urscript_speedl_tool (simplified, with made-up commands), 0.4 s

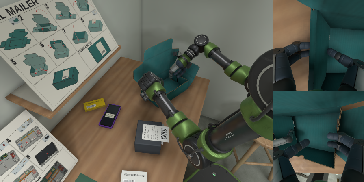R 202 673 797, -39 92 -7, 69 35 64, 42, tips 0 -30 130, 12 29 131, -12 29 131. L 67 720 702, -16 93 34, 80 -8 60, 37, tips 0 28 129, 12 -25 130, -12 -26 130. Camera 740, -1 70 71, 100 1 0

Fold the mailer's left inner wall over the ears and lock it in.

right: speedl(in_tool([0.000, 0.000, 0.000, 0.00, 0.00, 0.00]), a=5)
right: rq_move(159)
right: set_thumb([0.000, 0.000, 0.000])
right: set_index([0.000, 0.000, 0.000])
right: set_middle([0.000, 0.000, 0.000])
left: speedl(in_tool([-0.001, -0.013, 0.020, 0.05, 0.01, 0.00]), a=5)
left: rq_move(212)
left: set_thumb([0.000, -0.012, -0.002])
left: set_index([0.000, 0.011, -0.002])
left: set_middle([0.000, 0.016, -0.002])
